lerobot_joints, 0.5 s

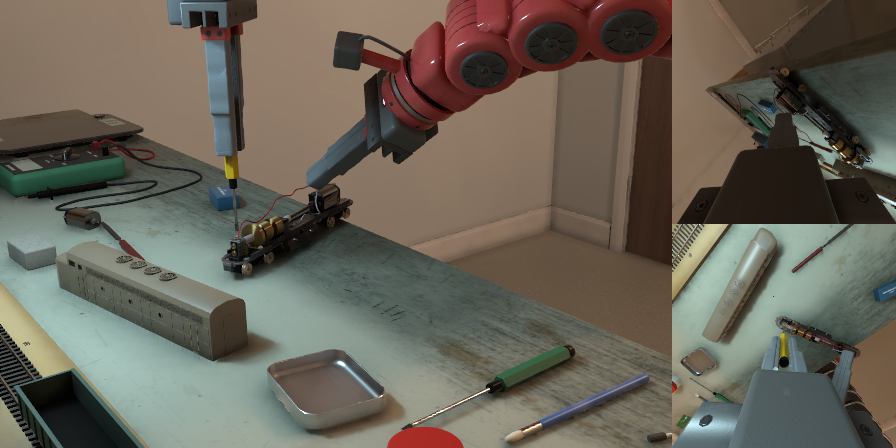R joints 49 28 -31 -1 -6 -27 60, 656 -193 976, 0 0 -100, -73 -68 0, 10. L joints -41 6 9 20 51 -19 -172, 527 -247 909, 23 -75 -62, 45 65 -61, 0. Torso joints 830. Camera 991 447 1140, -54 -78 -32, -82 58 -3
{"right_j1.pos": 49.4, "right_j2.pos": 27.8, "right_j3.pos": -31.1, "right_j4.pos": -1.2, "right_j5.pos": -6.2, "right_j6.pos": -27.4, "right_j7.pos": 60.5, "right_grip.pos": 12, "left_j1.pos": -40.7, "left_j2.pos": 6.4, "left_j3.pos": 9.2, "left_j4.pos": 19.5, "left_j5.pos": 50.6, "left_j6.pos": -19.1, "left_j7.pos": -172.0, "left_grip.pos": 0, "t1.pos": 829.6}

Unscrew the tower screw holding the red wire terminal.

{"right_j1.pos": 48.5, "right_j2.pos": 27.6, "right_j3.pos": -30.5, "right_j4.pos": -1.4, "right_j5.pos": -6.5, "right_j6.pos": -27.0, "right_j7.pos": 60.3, "right_grip.pos": 1, "left_j1.pos": -40.9, "left_j2.pos": 6.5, "left_j3.pos": 9.2, "left_j4.pos": 19.3, "left_j5.pos": 50.4, "left_j6.pos": -19.0, "left_j7.pos": -172.2, "left_grip.pos": 0, "t1.pos": 829.4}
